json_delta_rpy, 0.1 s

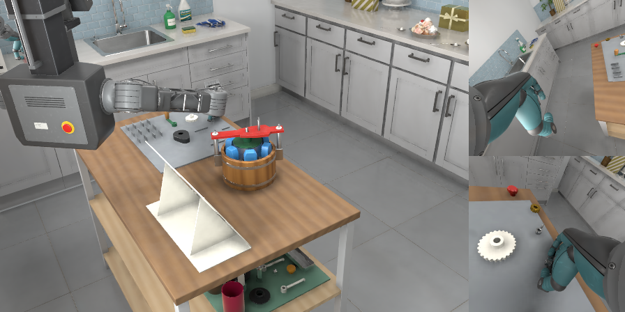R 633 -360 7, -16 19 -97, 98 -11 -18, 17, tips 17 24 107, 17 68 107, 6 43 75, -10 40 66. L 400 400 394, 0 0 -100, -98 18 0, 20, tips 16 -22 106, 17 -71 108, 6 -43 74, -10 -40 66. Base. Camera -1361 -970 1035, 83 21 -51, 21 -98 -6

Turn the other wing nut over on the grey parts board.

{"right": {"grip": 0.11, "thumb": {"thumb_x": 0.5, "thumb_y": 2.5, "thumb_z": 0.0}, "index": {"index_x": 0.2, "index_y": -2.9, "index_z": -0.1}}}
